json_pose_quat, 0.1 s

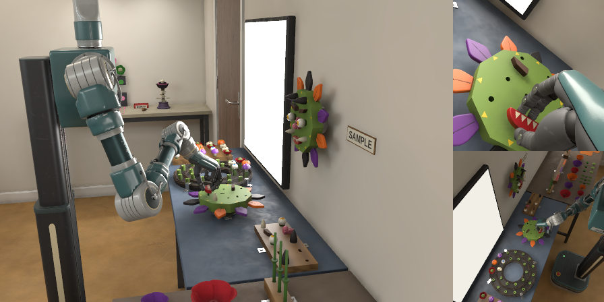R 392 52 100, -1 0 -100, 100 -4 -1, 16, tips 16 31 124, 24 61 126, 6 63 125, -11 43 56, -22 41 51. Base. Camera 198 -1295 626, 18 94 -28, 98 -19 -1
{"arm": {"position": [0.392, 0.052, 0.100], "rotation": [0.002, -0.721, -0.692, 0.002], "gripper": 0.016, "thumb": [0.016, 0.031, 0.124], "index": [0.024, 0.061, 0.126], "middle": [0.006, 0.063, 0.125], "ring": [-0.011, 0.043, 0.056], "little": [-0.022, 0.041, 0.051]}, "base": [0.000, 0.000, 0.000]}

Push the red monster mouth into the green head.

{"arm": {"position": [0.392, 0.052, 0.096], "rotation": [0.003, -0.722, -0.692, 0.002], "gripper": 0.001, "thumb": [0.017, 0.046, 0.120], "index": [0.023, 0.053, 0.123], "middle": [0.006, 0.057, 0.123], "ring": [-0.010, 0.043, 0.056], "little": [-0.021, 0.041, 0.051]}}
